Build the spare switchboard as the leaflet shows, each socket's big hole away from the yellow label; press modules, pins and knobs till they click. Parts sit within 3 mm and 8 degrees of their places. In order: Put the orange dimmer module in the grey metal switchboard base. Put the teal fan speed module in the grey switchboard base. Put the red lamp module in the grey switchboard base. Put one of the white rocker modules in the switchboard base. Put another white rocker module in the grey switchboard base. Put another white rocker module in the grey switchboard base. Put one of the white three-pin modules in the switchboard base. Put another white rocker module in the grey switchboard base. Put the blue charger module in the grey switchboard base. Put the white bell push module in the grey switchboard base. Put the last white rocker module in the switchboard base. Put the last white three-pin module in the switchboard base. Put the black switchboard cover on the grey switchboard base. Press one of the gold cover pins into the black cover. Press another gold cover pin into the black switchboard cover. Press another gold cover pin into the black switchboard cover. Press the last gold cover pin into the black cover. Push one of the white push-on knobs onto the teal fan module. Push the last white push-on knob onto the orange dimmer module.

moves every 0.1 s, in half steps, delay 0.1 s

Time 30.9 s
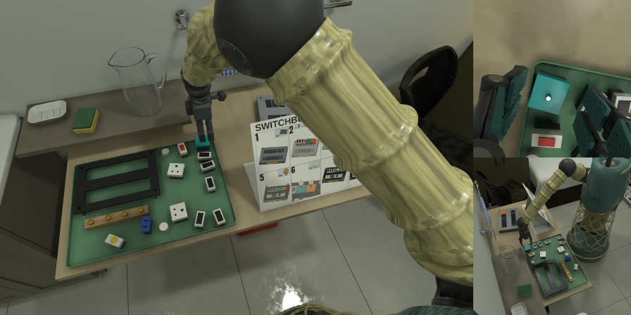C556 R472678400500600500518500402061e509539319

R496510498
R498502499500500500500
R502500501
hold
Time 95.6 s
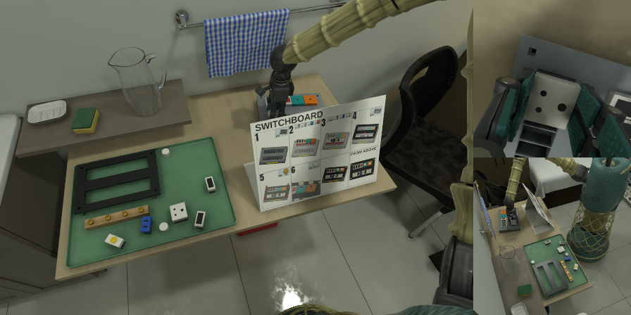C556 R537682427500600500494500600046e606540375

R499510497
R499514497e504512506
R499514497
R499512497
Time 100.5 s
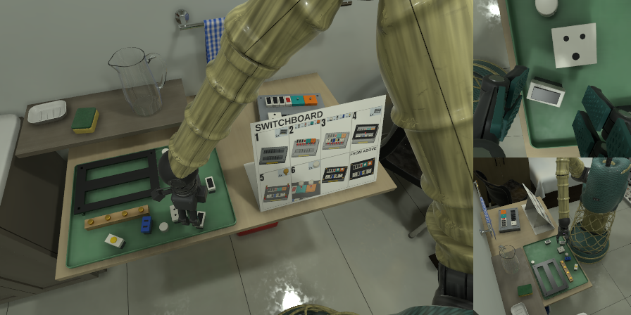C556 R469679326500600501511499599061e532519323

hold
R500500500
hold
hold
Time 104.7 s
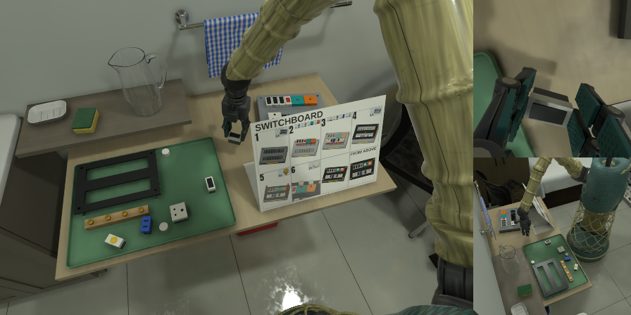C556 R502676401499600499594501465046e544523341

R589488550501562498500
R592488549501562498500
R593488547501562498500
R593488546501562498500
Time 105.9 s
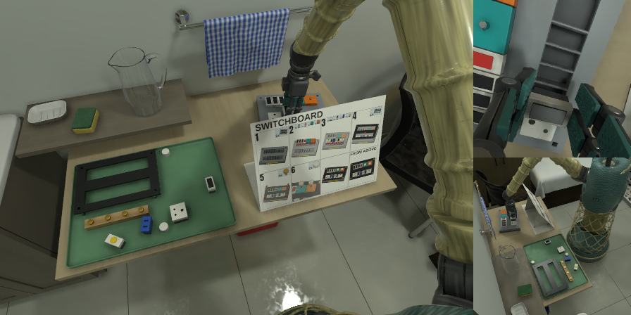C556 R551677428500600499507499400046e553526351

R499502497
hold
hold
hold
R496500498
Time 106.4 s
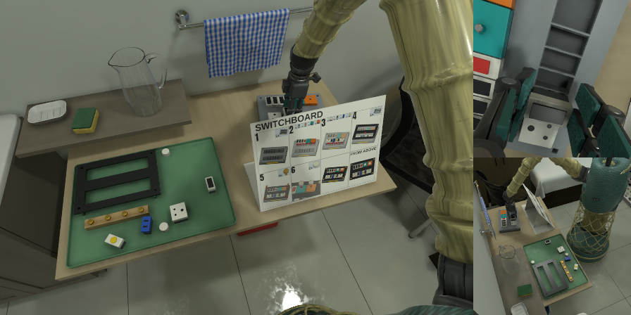C556 R551678428500600500507500400046e553527352

R494502499
R494506499
R496508498
R498508499
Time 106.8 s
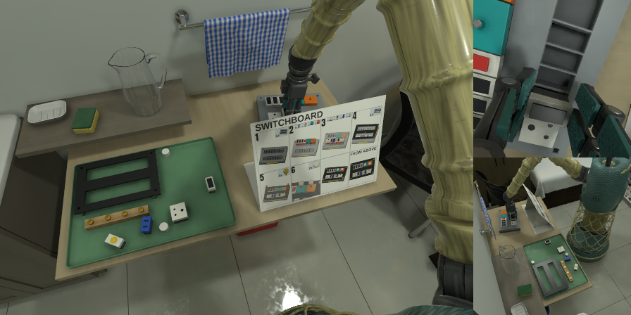C556 R550679428500600500507500400046e552528352

R501508498
R501508498
R500510500
R500510500
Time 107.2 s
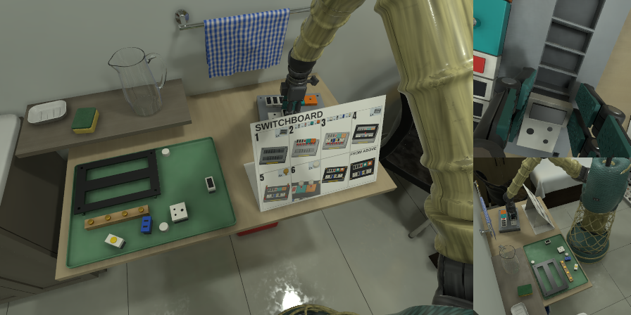C556 R550681428500600500507500400046e552529353

R501510498
R501512498
R500514500
R498512499
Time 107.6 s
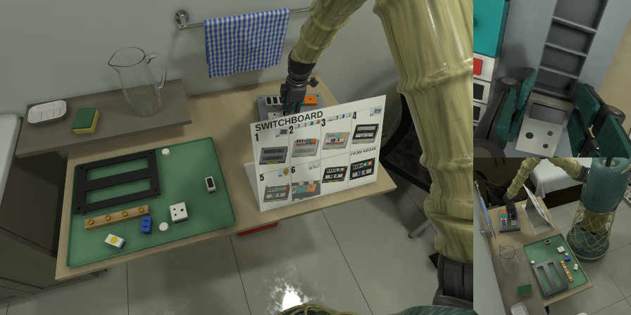C556 R550683428500600500507500400046e552530354

R499512497
R501516498
R500520500
R500520500
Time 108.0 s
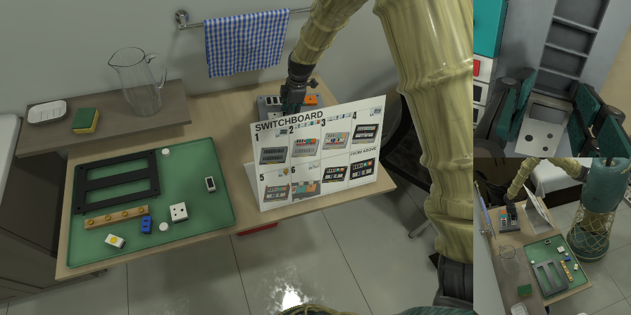C556 R550684427499600500507500400046e553531355

hold
hold
R498506499
R498502499499500497511
hold
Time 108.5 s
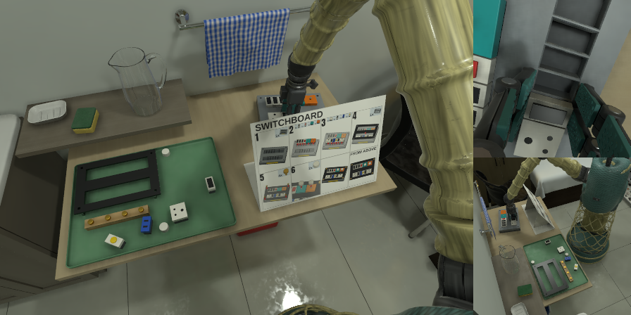C556 R550685427500600500507500400046e553531355

R500502500500500500500
R501498498
R501496498
R498492499
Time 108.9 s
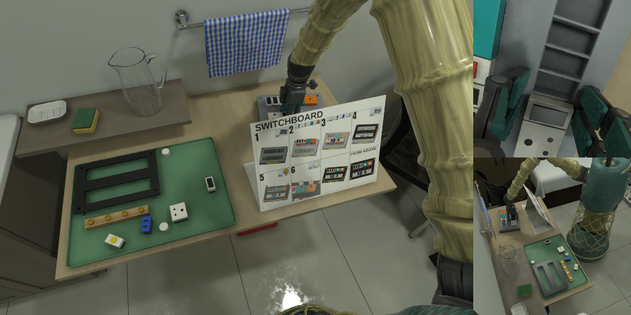C556 R551685428500600500507500400057e552531355

R496486498500498500500
R490472493500492500500
R480458487500484500503e504472475
R458456476500472500500e501470467
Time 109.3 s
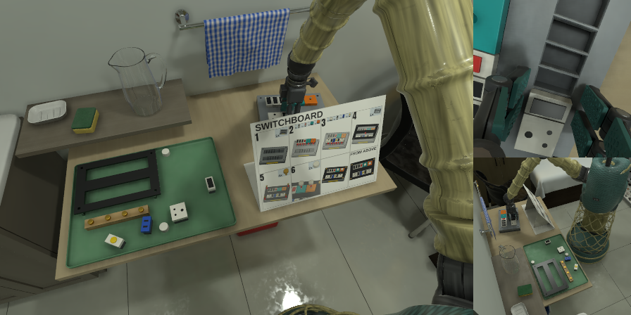C556 R550682427500600500509500400057e552529353

R437464465500458500500e495472466
R420482454500446500500e486482470
R407498450500440500500e482490477
R404510446500438500500
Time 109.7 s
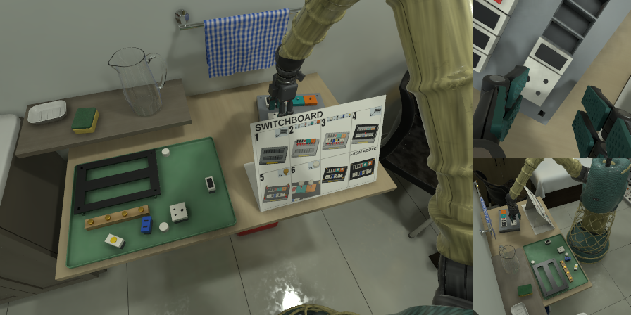C556 R537675420500600500539500408060e551523346

R402512445500436500500
R403510444499436502500
R403508444499438502500
R406508443499438502500
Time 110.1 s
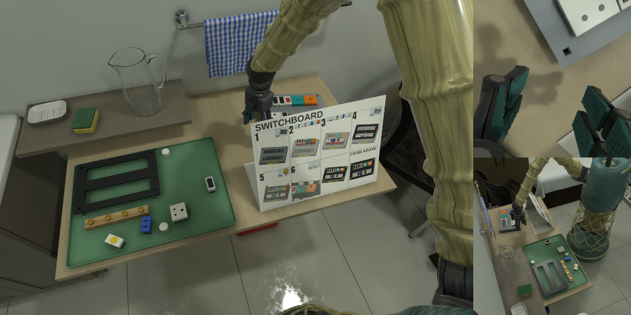C556 R515677408500600500577500436060e546523342

R405506440499436502500
R412502435500438500500
R416500428500438500500
R419496420499436502500
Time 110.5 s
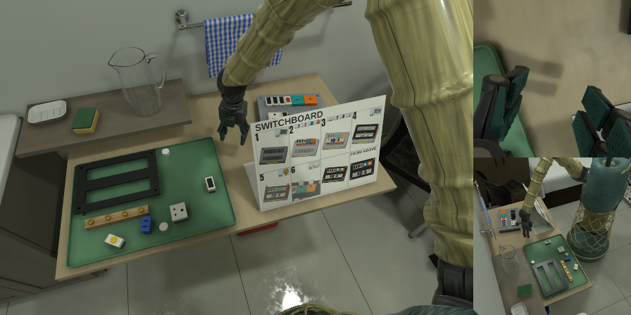C556 R495679395501600500598499479060e540524338

R427494418499438502500e493494487
R429494414499438502500e491496486
R430496413499438502500
R431496411499436502500
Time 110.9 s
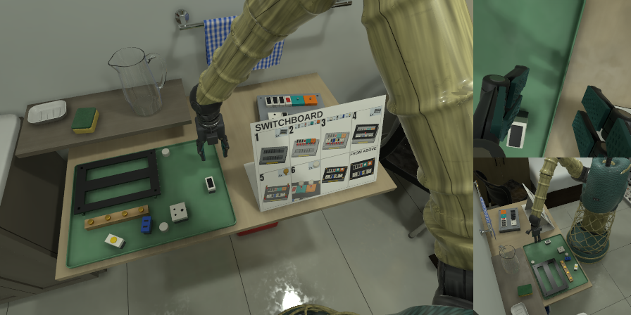C556 R478678377500600501596500527060e536523334

R433494412497438501500
R433494412497438501500
R430494413499438502500
R431496411500436500500
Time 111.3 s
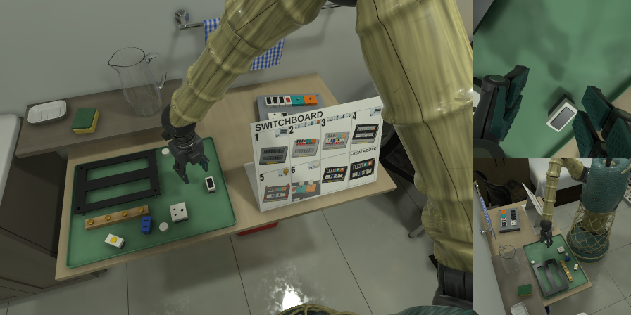C556 R463677357500600500573500568060e531524329

R433494412500436500500
R433494412499438502500
R435498413497440501500
R439504422497446501500e471524499
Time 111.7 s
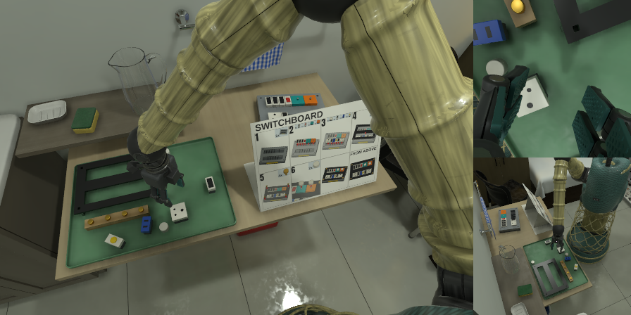C556 R448676338500600501532499595060e525526325

R445508431499452502500e471526499
R461516449499466502500e474524498
R474518467499480502500e479520498
R489514483e488514501
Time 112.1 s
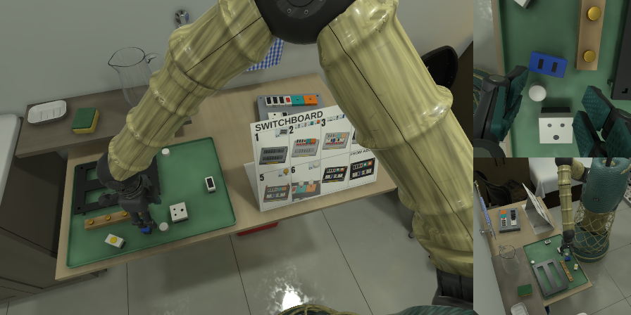C556 R437678323500600500497500600060e518531323

R496508495500498500500
hold
hold
R500504500
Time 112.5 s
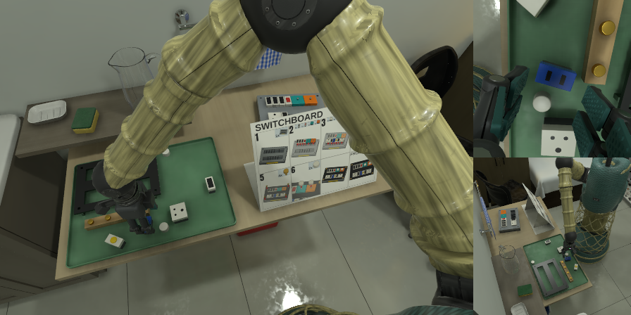C556 R435680320500600500493500600060e516533323

R502510501
R500522500
R500532500
R500534500
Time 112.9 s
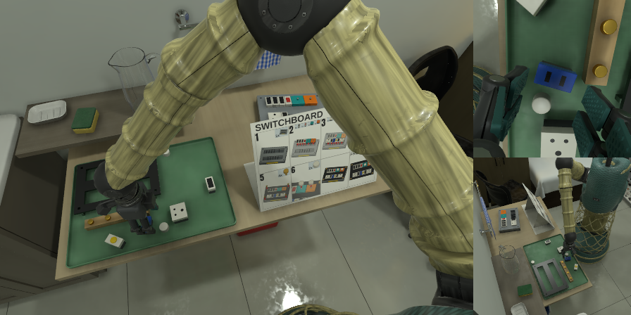C556 R435683321500600500493500600060e515535323

R500528500500498500500
R501518498
R501510498
hold
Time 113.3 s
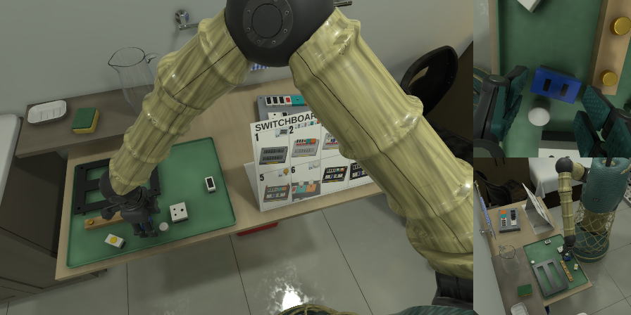C556 R435689321500600500493500600060e512538324

R500500500
R500500500500500500474
hold
hold
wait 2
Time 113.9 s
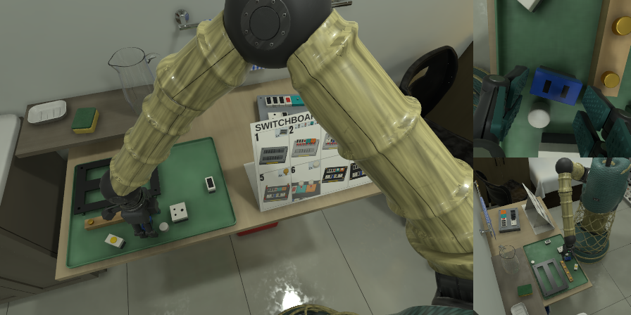C556 R435689321500600500493500600060e512539324

hold
hold
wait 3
R500494500
R500486500
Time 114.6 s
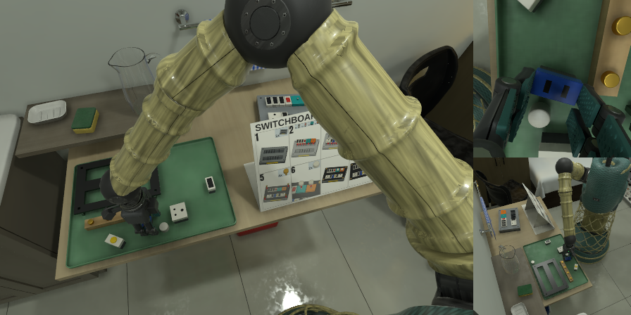C556 R435689321500600500493500600046e512539324

R503468504
R510452512
R520446531
R533450550
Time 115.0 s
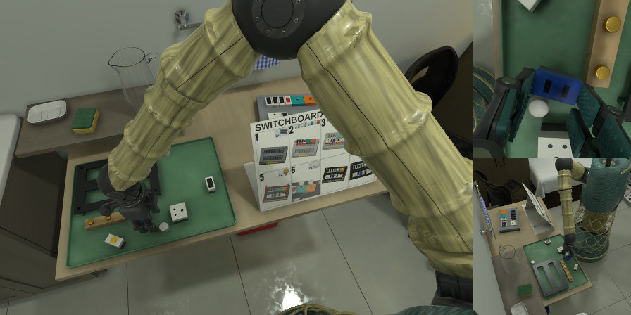C556 R436683322500600500493500600046e516535324

R546470568
R556492583500500500500
R562504590e554498561
R566506590
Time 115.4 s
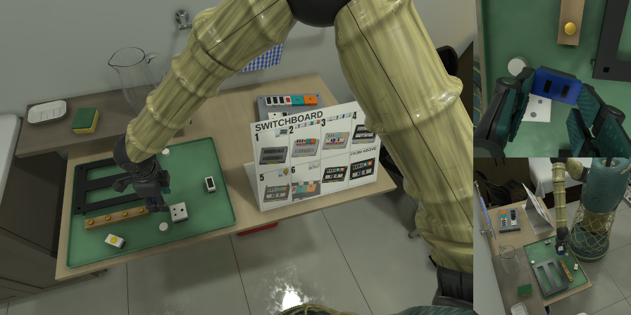C556 R446676336500600500493500600046e527530332

R569506589
R570506587
R572504584
R574500583
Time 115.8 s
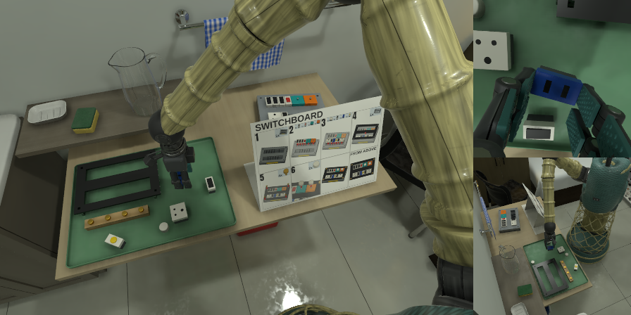C556 R460678356500600500493500600046e540530345

R578496580e573500546
R580494577
R583494574
R582492571
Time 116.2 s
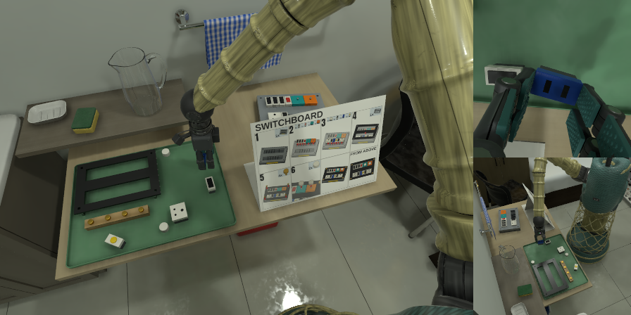C556 R477678374500600500493500600046e555530355

R584492568
R588490565
R591490563500502500500e587500527
R592488563
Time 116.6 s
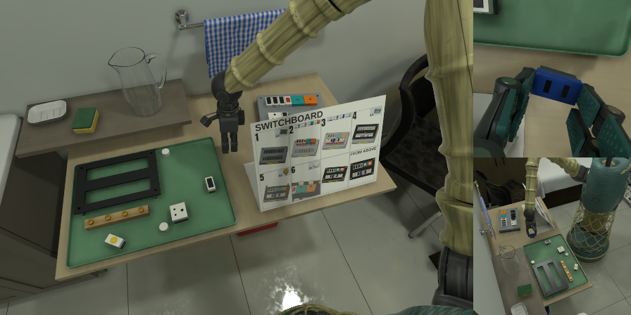C556 R496676389500600500493500600046e572529362

R592488563
R591488560
R594488557
R594486557e588506509
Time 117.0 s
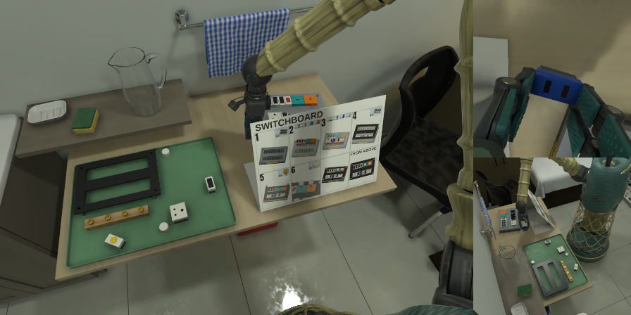C556 R516673403499600500493500600046e592529366

R594486557
R594488557
R594490557
R590494553e573514502
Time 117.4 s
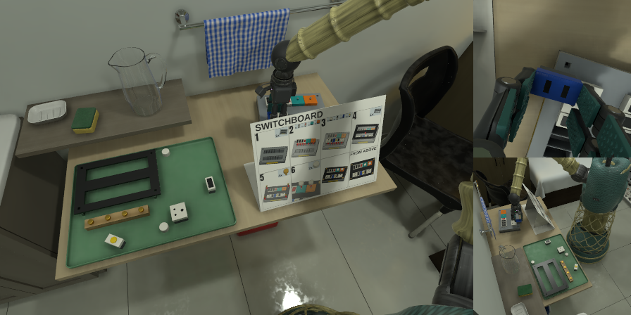C556 R538671416499600500493500600046e612531368

R578508545
R562522536
R538532526
R519532512
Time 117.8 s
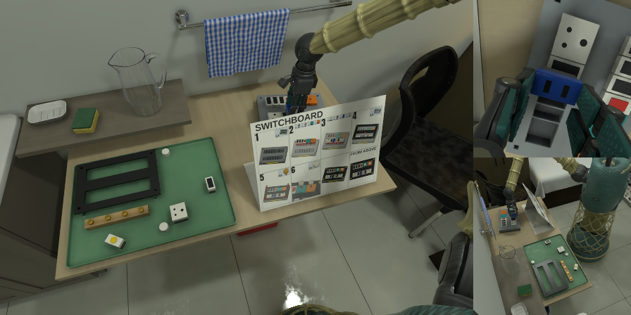C556 R555673426499600500494500600046e625535369

R507524504
R503512499
hold
R498498499
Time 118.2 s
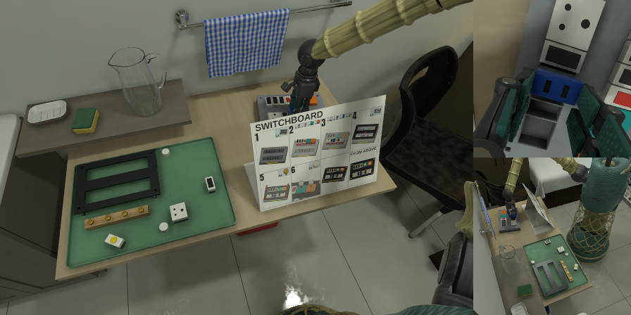C556 R558678428500600500494500600046e624538371

hold
hold
R496500498
hold
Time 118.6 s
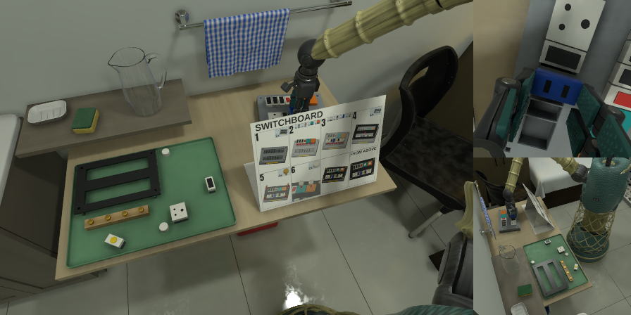C556 R558678428500600500494500600046e624538371

R501498498
R501500498
R499504497
R498508499
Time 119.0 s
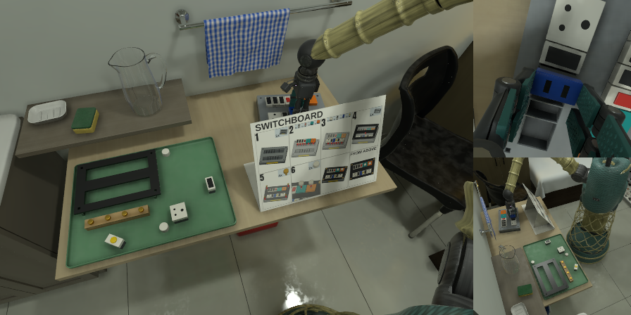C556 R558679428500600500494500600046e624538371

R500508500
R501508498
R501508498
R499510497
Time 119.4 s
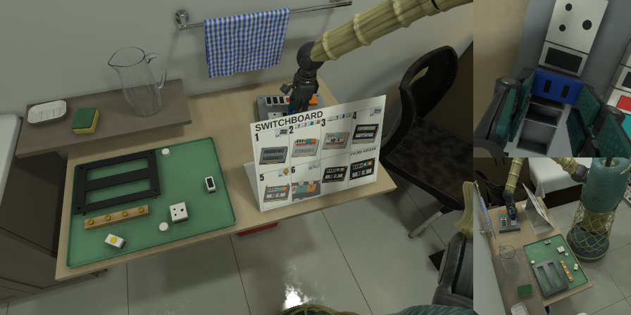C556 R557681428500600500494500600046e623539372

R498508499
R500508500
R500512500
R500514500
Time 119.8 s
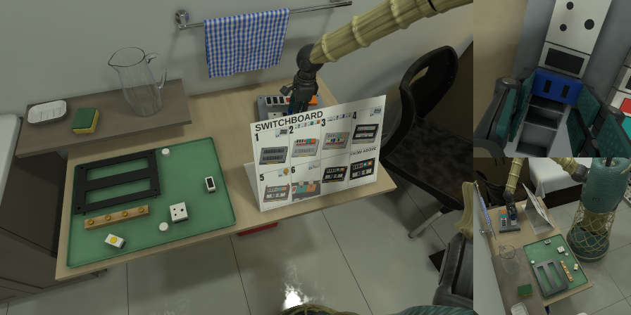C556 R557682428500600500494500600046e623540373

R500514500e501510507
R501512498
R501514498
R500518500
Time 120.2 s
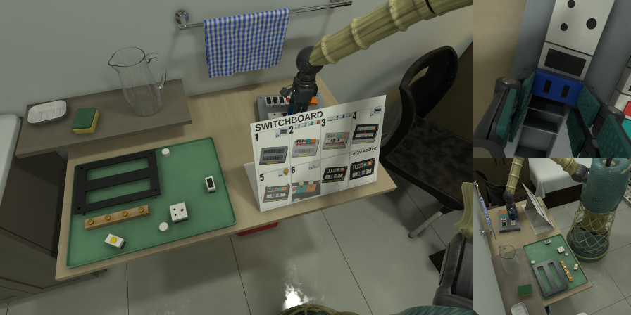C556 R557684428499600500493500600046e623541374

R500520500
R500518500
hold
hold
R501506498
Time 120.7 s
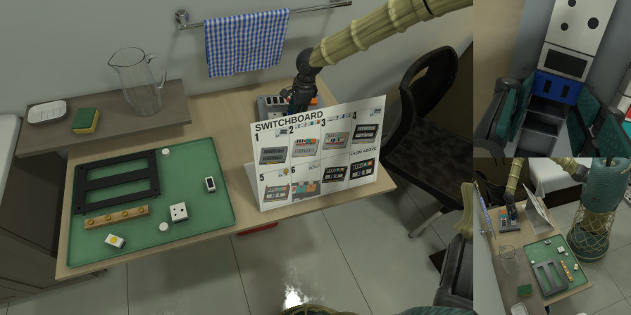C556 R557685428500600500493500600046e622542375

R501502498500500500511
hold
R498500499
R498496499
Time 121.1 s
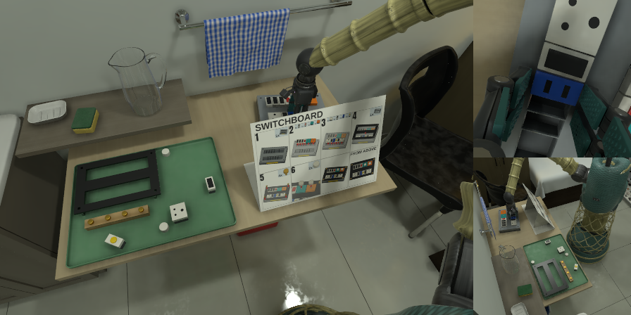C556 R558686428499600500493500600057e623542374

hold
R501492498
R498486499
R490472493500498500500
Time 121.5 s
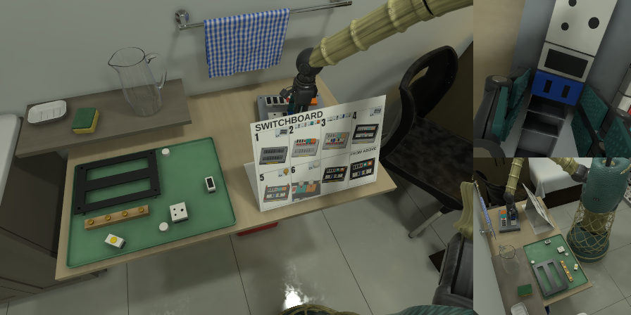C556 R558685428499600500493500600057e623541374

R479458485501496498503
R458454472501490498500
R437460456500486500500e479480489
R422478446500482500500
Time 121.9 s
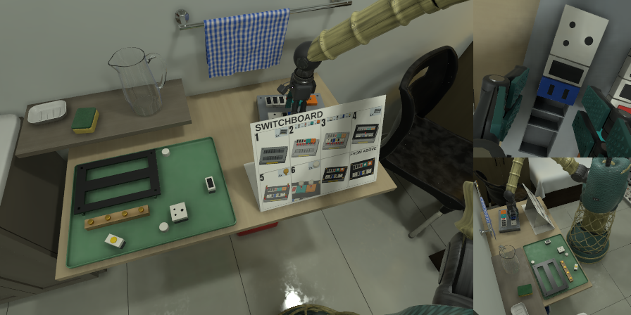C556 R553677425500600501490499599060e621536371

R413494442500480500500
R409502437500480500500
R408504435499480502500e436498501
R410504434499480502500e438502502
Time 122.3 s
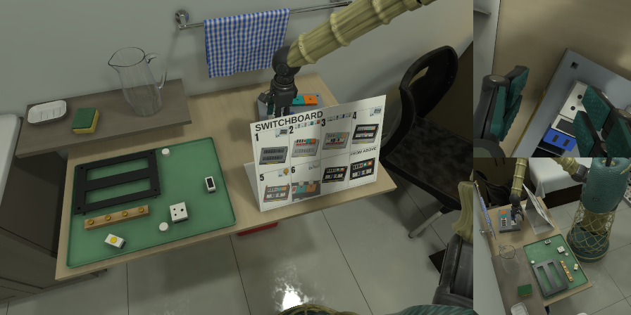C556 R534675412500600501475499597060e609533370

R409502436499480502500e433500499
R408502435499480502500e429500498
R409502433499480502500e428502495
R409502431499480502500e428504492
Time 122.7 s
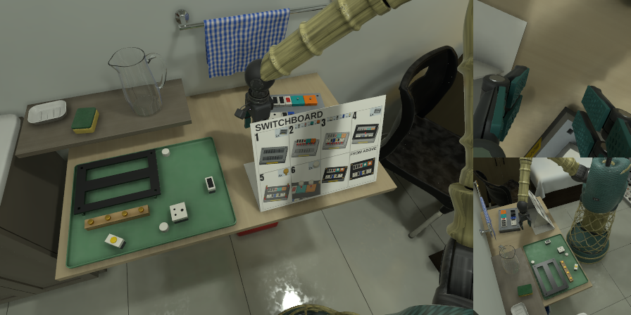C556 R514676398500600501461500592060e593532369

R409502431499480502500e427504489
R411502432500480500500e428504488
R412502430500480500500
R415500429499480502500
